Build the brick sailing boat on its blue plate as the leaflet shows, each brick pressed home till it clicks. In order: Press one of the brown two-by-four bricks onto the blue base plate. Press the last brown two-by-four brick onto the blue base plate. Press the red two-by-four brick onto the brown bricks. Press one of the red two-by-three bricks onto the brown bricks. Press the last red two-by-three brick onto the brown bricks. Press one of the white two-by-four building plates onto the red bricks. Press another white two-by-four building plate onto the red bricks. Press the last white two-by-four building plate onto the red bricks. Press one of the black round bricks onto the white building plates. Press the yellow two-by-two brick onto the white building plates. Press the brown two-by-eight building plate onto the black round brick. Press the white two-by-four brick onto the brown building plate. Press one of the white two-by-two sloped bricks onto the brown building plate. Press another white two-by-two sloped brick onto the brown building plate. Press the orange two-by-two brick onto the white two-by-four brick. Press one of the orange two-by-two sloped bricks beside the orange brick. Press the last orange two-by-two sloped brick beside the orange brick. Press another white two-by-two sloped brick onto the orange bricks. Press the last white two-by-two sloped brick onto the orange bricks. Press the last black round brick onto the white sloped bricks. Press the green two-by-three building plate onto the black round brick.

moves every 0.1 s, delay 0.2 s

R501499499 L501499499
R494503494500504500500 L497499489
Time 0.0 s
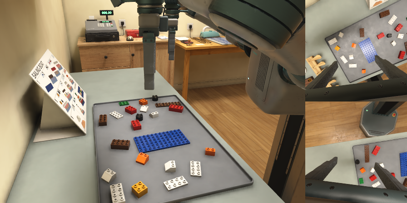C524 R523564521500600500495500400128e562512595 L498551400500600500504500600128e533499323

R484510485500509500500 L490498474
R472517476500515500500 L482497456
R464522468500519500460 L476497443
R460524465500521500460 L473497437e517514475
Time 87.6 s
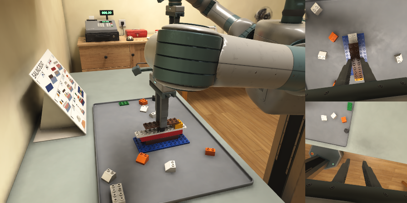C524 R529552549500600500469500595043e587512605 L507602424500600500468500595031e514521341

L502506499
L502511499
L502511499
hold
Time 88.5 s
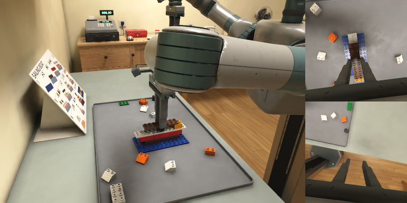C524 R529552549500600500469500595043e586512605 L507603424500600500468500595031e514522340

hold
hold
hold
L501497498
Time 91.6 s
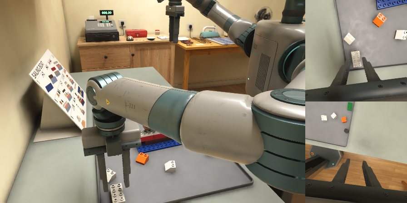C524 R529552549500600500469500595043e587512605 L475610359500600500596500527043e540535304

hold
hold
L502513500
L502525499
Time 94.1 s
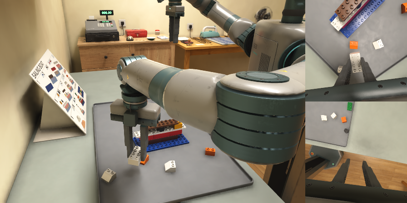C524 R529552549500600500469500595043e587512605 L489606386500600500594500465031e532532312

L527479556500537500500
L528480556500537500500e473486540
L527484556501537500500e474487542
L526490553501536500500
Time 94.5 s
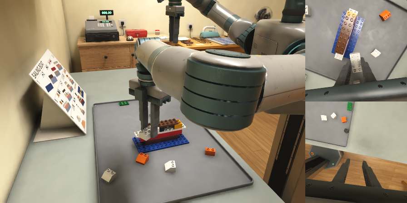C524 R529552549500600500469500595043e587512605 L499598408500600500565500424031e521526326

L521502541501528499500
L513512526500518499500
L506512512
L503507504501503500500
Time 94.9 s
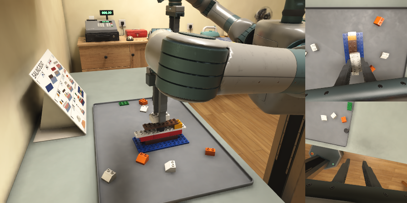C524 R529552550500600500469500595043e587512605 L506596422500600500536500407031e515524337

hold
hold
hold
hold
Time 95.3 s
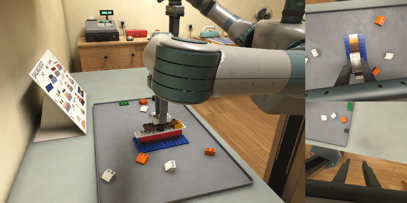C524 R529552549500600500469500595043e586512605 L507599425500600500532500405031e513526340

hold
L501500498
L501500497
hold
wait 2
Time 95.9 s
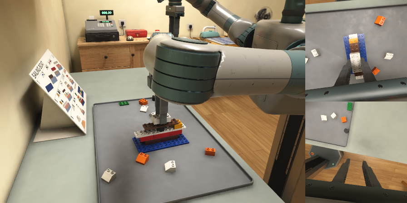C524 R529552549500600500469500595043e587512605 L507599424500600500532500405031e514526339

L499503500
L498506499
L501505498
L503502498
L502500500
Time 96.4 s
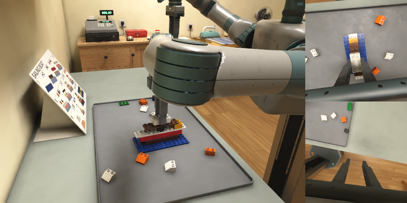C524 R529552549500600500469500595043e587512605 L507600424500600500532500405031e513527339

L500500502
L500499500
L500499497
L500500497
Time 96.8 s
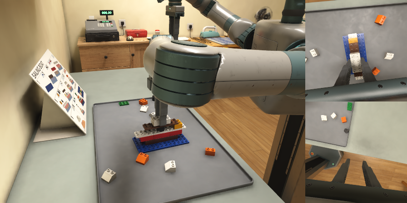C524 R529552549500600500469500595043e587512605 L507600424500600500532500405031e513527340

L501502499
L501507500
L502513500
L502514500500500500500
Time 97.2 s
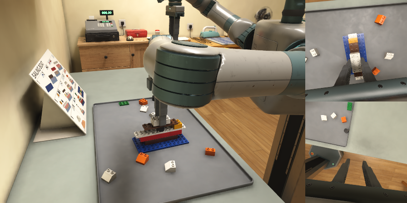C524 R529552549500600500469500595043e587512605 L507600424500600500532500405031e513527339

hold
hold
hold
L502505500
L502500500500500499512
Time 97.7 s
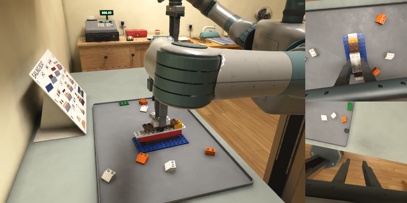C524 R529552549500600500469500595043e586512605 L507601424499600500532500405031e513528339

L502499500
hold
hold
L501495499
L501484498e502489499
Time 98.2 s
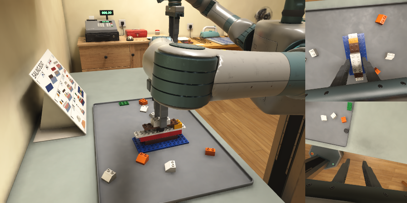C524 R528552550500600500469500595043e587512605 L507601424500600500532500405043e513528340

L501472494500501501500e505482497
L504468481500504501500e513480482
L507474466500508500500
L509492453500510500500
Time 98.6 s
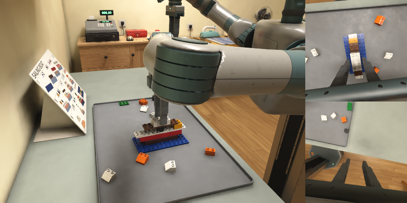C524 R529552550500600500469500595043e587512605 L507596423500600500531500405043e515523338

L510509448500512500500
L510524448500512500500
L509531450500511499500
L509535453500510499500
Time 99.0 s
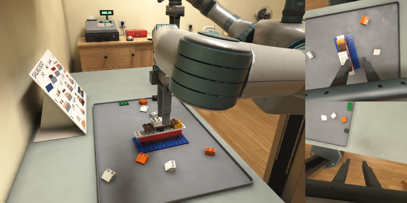C524 R529552549500600500469500595043e587512605 L509592410499600500522500402043e522524326

L509535456500510500500e532521464
L508530464499508500500e526516472
L506523473499506500500
L503513485
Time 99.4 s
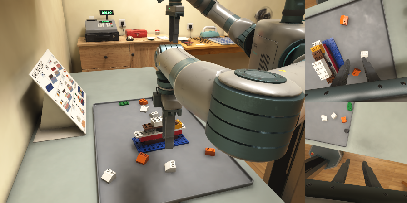C524 R529552549500600500469500595043e587512605 L512604394500600501509501400043e532533311

L502506493
hold
L501499499500500501500
hold
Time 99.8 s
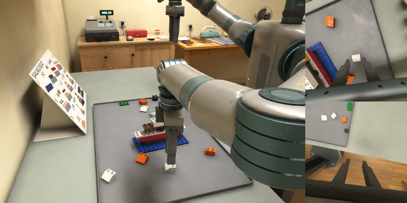C524 R529552549500600500469500595043e586512605 L513610387500600500503500400043e538536306

hold
L501512500500501500500
L501524500
L502530500
